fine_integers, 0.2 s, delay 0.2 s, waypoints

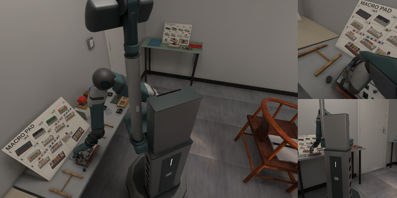R 66 504 781, -33 18 -93, 52 86 -1, 3, tips 18 32 108, 19 57 110, 6 45 63. Base. Camera -522 320 1691, 69 -31 -65, -41 -91 1
6632,50418,78139,-7427,-26654,-1276,326,1836,3246,10776,1865,5691,10963,615,4453,6298,0,0,0

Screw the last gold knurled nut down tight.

6632,50418,77739,-7418,-26651,-1301,710,1834,2847,10780,1804,6090,10975,614,4403,6359,-3,0,1
